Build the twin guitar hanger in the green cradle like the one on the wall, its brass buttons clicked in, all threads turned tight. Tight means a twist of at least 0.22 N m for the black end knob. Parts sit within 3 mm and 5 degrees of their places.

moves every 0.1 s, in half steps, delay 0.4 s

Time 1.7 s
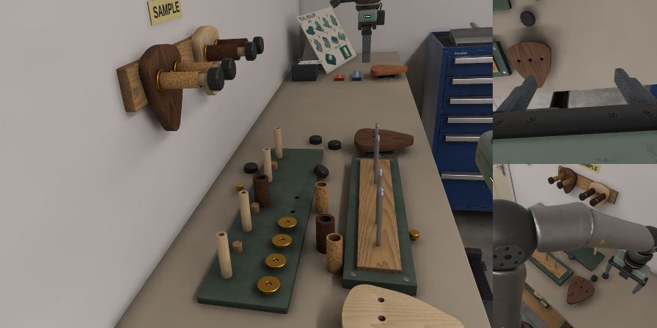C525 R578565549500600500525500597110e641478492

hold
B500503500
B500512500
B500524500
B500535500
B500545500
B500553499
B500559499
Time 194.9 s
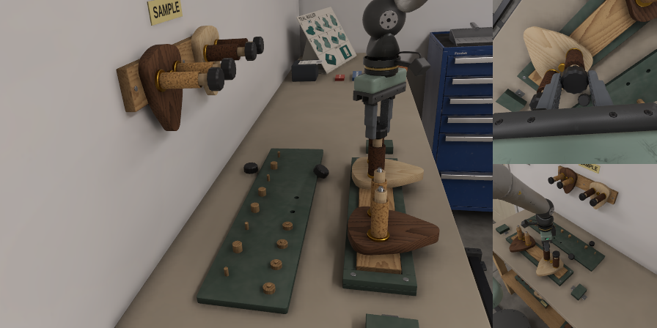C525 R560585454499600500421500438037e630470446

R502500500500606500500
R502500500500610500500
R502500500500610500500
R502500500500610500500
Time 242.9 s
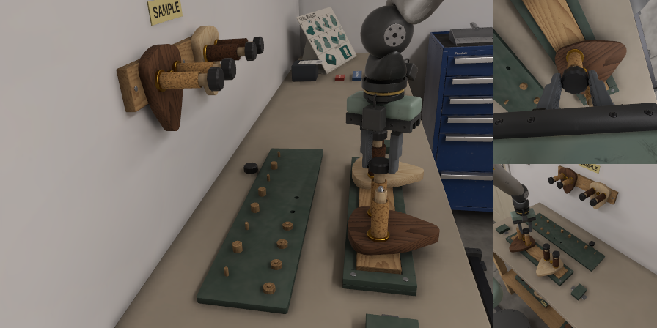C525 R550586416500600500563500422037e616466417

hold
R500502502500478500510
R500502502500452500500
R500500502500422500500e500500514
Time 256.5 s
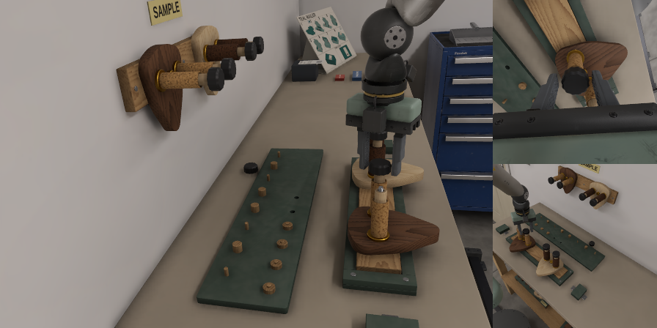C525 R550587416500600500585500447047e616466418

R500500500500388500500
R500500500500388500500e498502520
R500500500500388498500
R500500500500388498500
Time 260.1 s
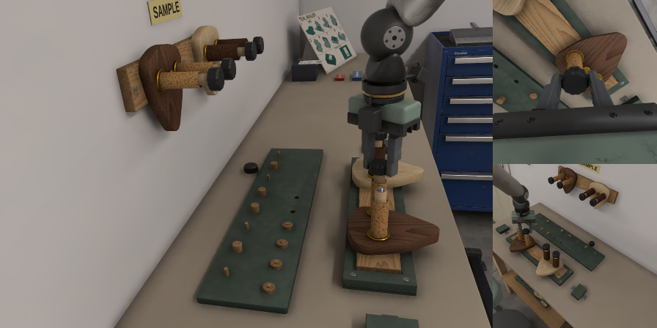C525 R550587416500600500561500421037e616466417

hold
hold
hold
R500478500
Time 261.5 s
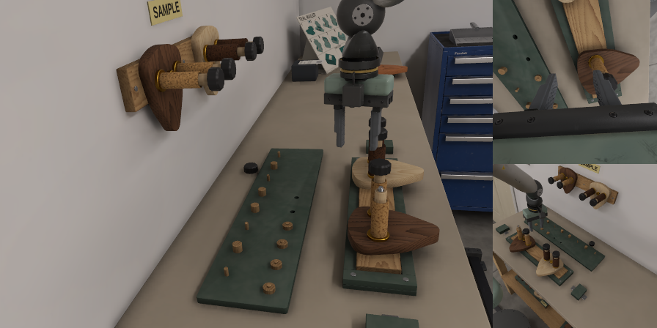C525 R539581433497600495595501468050e611469426

R447540583510428516500
R447540583512428516500
R447540581512430516500
R445540583514430516500
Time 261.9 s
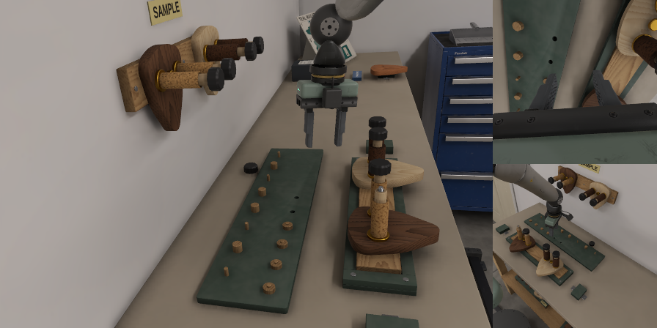C525 R528587450491599494598510518050e605475439

R445542583516430516500
R445542581518430514500
R445540581520430512500
R447540577520434510500e483582562
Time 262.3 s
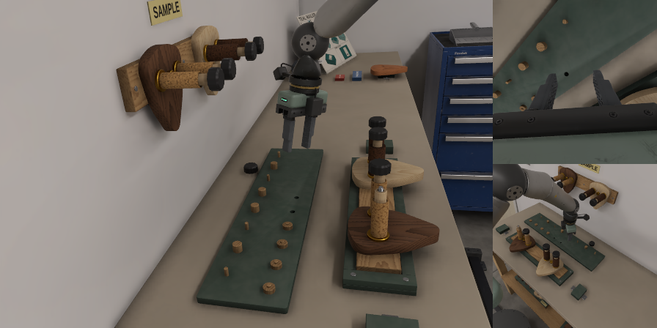C525 R515597471481598494567517572050e598489460

R451538569520440508500
R461530551516454506500
R474520530510468502500
R486508512506484500500
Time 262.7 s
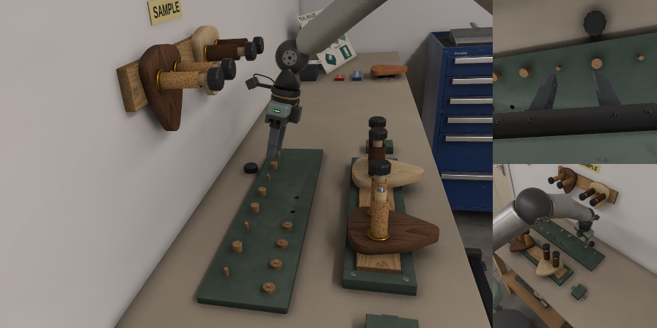C525 R502606489474597495519510598050e593507475

R496502504
hold
hold
R490514498
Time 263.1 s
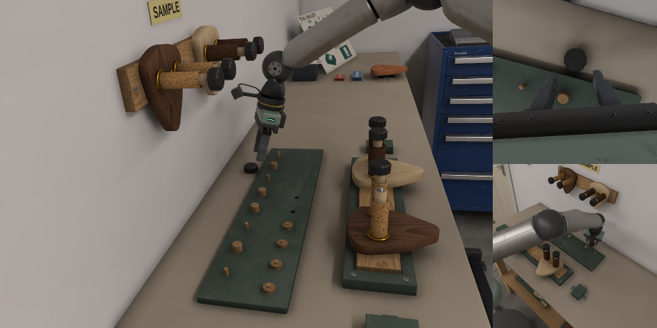C525 R495612499473596496487501599050e590517480

R482528496
R480530494500498500500
R484524496
R488522498
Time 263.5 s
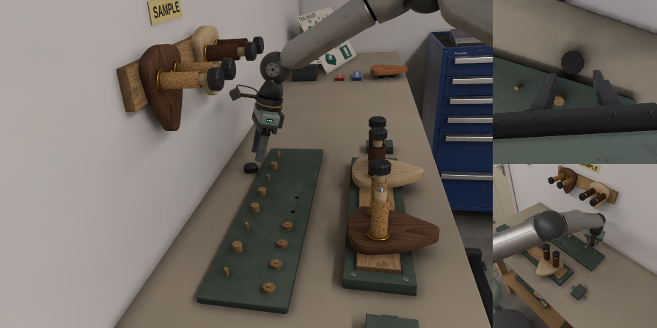C525 R494612499473596496487500599050e589518479

R490520498
R494512498
hold
hold
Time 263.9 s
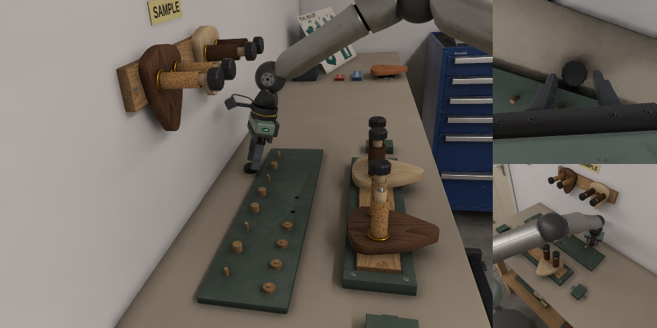C525 R491618498473596496486500599050e586522479

R500500500500500500460
R500500500500500500460
R500500500500500500464
hold
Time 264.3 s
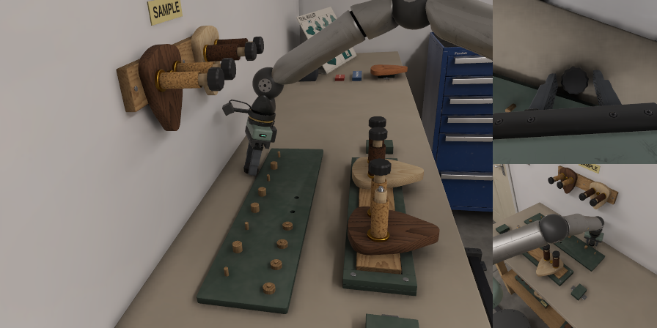C525 R489621498473596496486500599050e584525479

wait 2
R500494500
R500486496500498502500
R506468478502486508500
R515452454504470514500
R527448430506458512500
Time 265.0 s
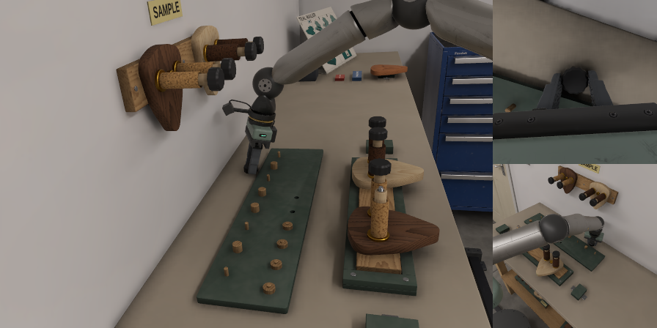C525 R489621498473596496486500599037e584524479

R539452415510450508500e552444501
R545458407512444504500
R547462407512442500500
R545466405512442494500
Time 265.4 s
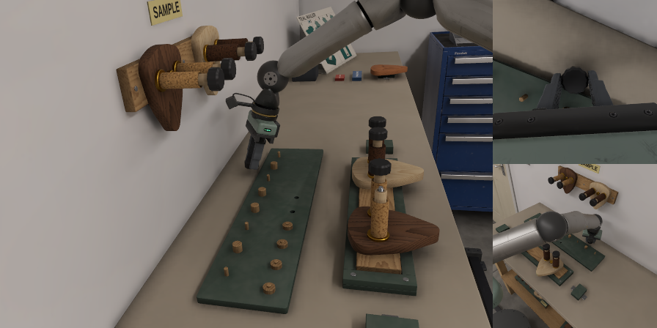C525 R492613491467594494471496596037e592514479

R547466405512442492500
R547464405512440492500
R547464405510440490500
R547466403508440490500
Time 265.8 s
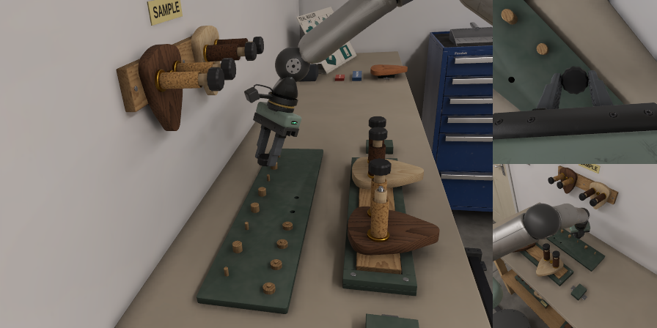C525 R502603470469594489434487574037e600503477

R547466405506438490500
R549466407504438490500e502490492
R549466405502438490500e498496494
R549466405500438490500e494498492
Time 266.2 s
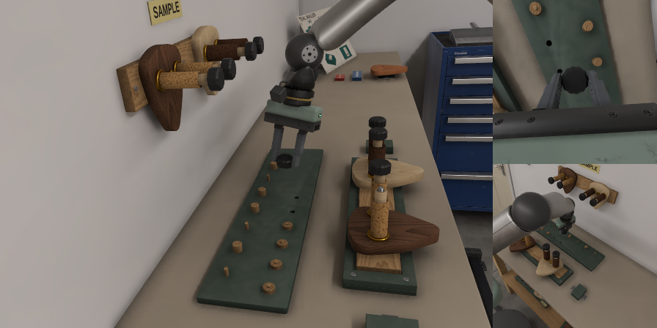C525 R513596449481597486408487536037e603496472

R551468405498438490500e488500492
R555470405496436490500e484504496
R559472409494436490500
R563478415492438490500
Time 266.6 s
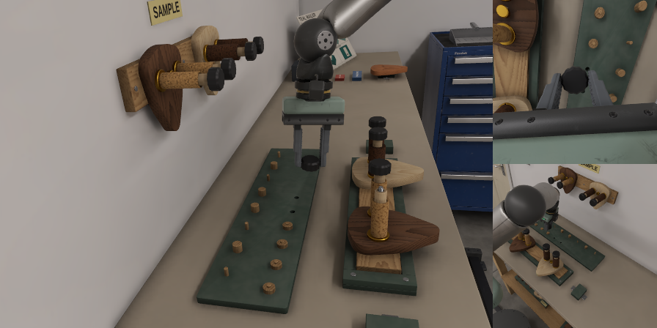C525 R524588428495599484401493488037e603494470

R565486425492440490500
R553492447494452492500
R536496469496468494500
R520500486498482496500
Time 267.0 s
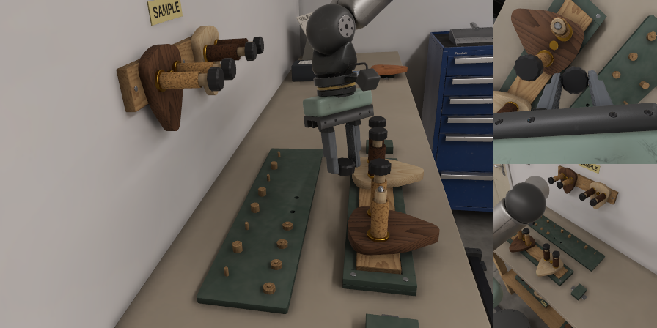C525 R537582408511598482418499443037e599495468

R506500496
R500500500
hold
R498502502
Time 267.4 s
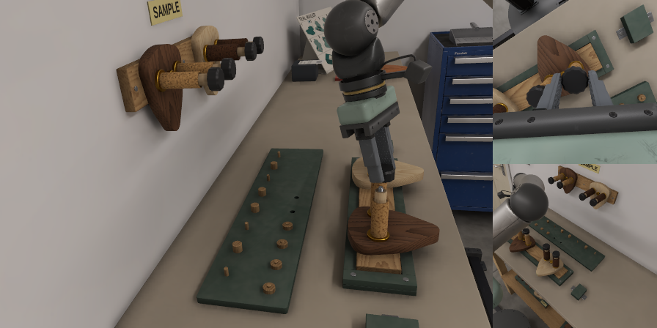C525 R547580397521596484440500420037e596497468

R492514506
R486524510
R490520506
R496510502
R500506500
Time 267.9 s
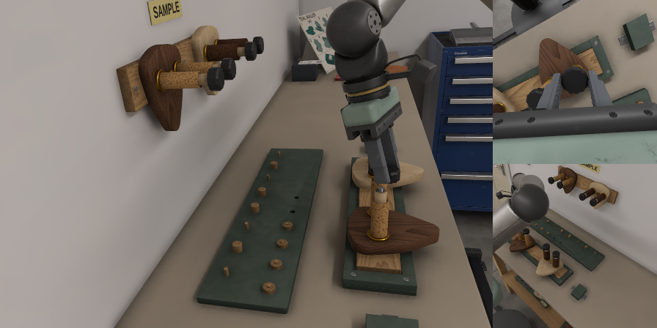C525 R547581397522596484441500419037e595498468

R500506500
hold
hold
R500502500500520502500
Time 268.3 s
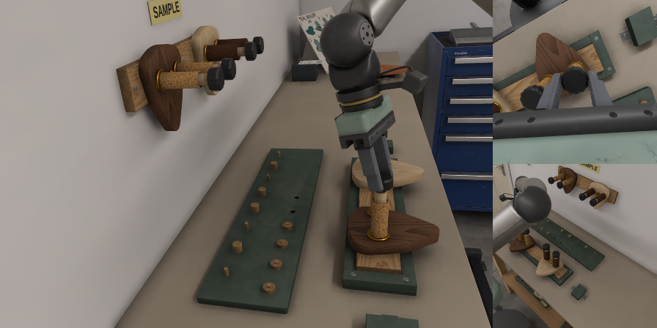C525 R546584399522596484441500419037e594499468

R500500500500540502500
R500500500500560500500e534472496
R498500500500578500500
R498500500502584500500
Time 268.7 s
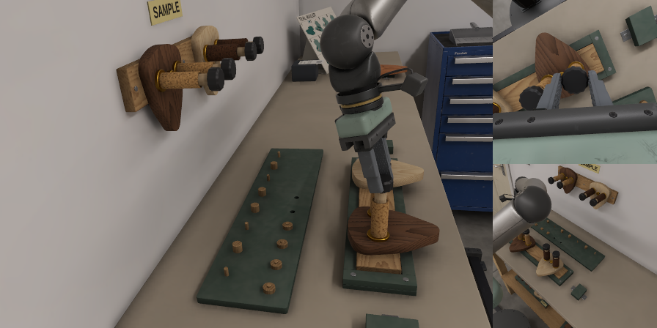C525 R546585398522596484440500420037e594498468

R498500502502586500500
R498500502502582500500
R500500502502574500500
R500500502500554500500
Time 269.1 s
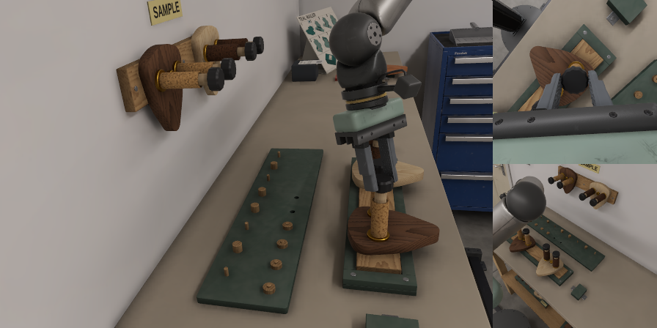C525 R545585398511596475409500459037e603490465

R500500502502534500500
R500500502502518500500
hold
hold
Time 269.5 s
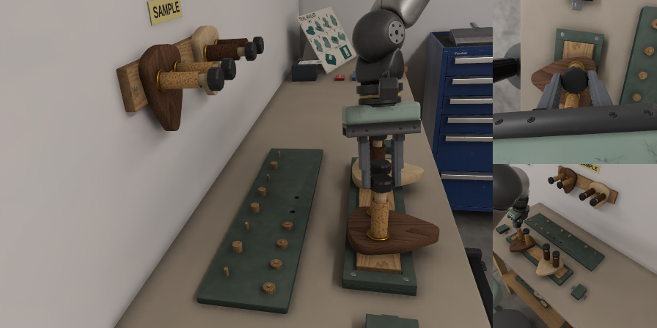C525 R545585398495596473401500517037e612479456

R500500502500498500515
hold
hold
R500500498502500500500
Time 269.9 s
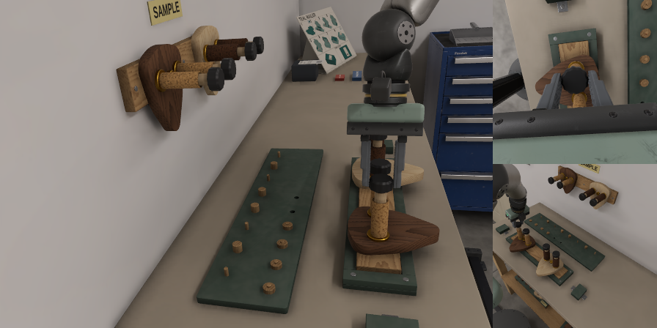C525 R545585398492596474404500528037e613477453

R500500500502496500500
R500500500504480498500
R500500500508460498500
R500502500514436500500
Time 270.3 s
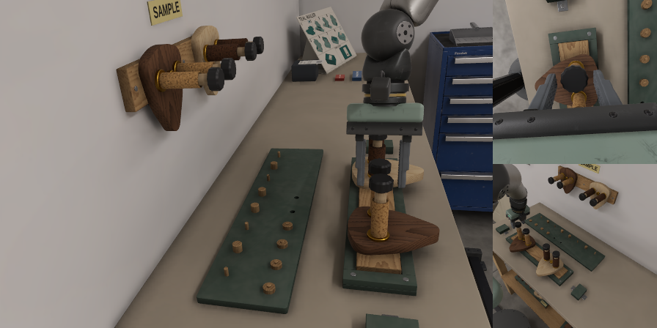C525 R545585399492596474404500528052e613477453

R502502500518418502500e458532521
R502502500518410504500
R500502502518412506500
R500502500516414508500
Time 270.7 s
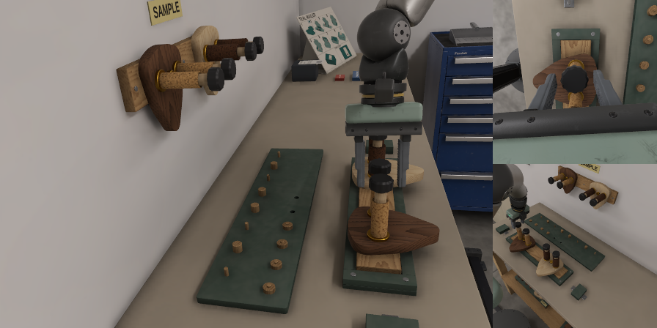C525 R545585399498598478400500506052e608481456

R500502500512422510500
R500500502508442508500
R500500500506462506500
R498500498502480504500
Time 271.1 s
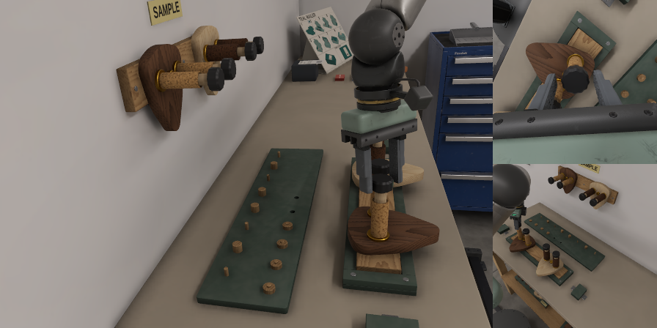C525 R545585399505600493419500442052e601486459

R500500500
hold
hold
R500500500500522500479
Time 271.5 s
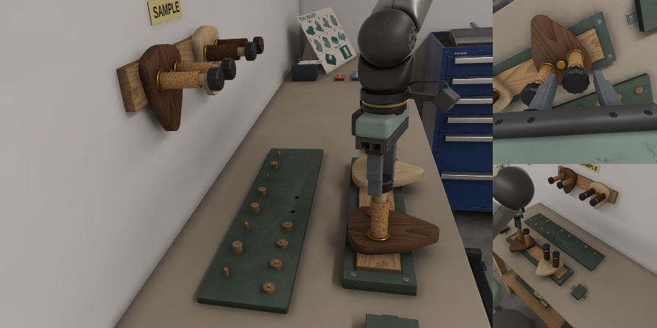C525 R545585399500600500448500415052e600488460

R500500500500548500500
R500500498500576500500e513470464
R500500500500600500500
R500500500500610500500
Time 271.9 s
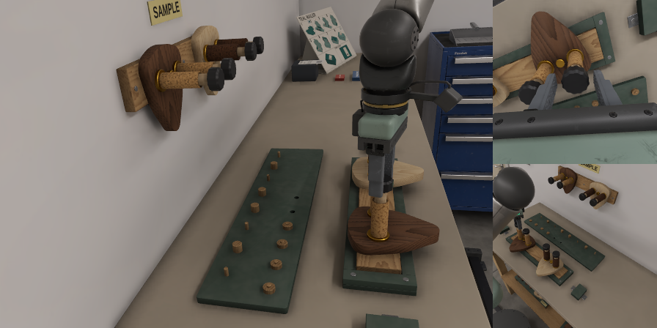C525 R545585399500600500446500416052e600487459

R500500500500612498491
R500500500500612498500
R500500500502612500500e513474444
R500500500500612498500
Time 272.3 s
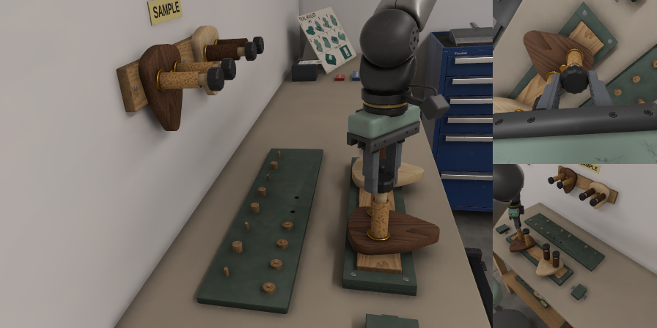C525 R545586399500600500407500464037e604479448

R500500500500612498500
R500500500500612498500
R498500500500612498500
R498500500500612498500
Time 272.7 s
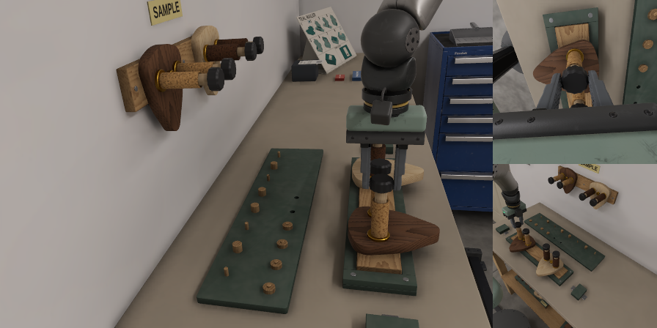C525 R545586399500600500412500547037e608472436

R500500500500612500500e504494476
R500502500500612500500
R498500500498612500500
R498500502498612500500
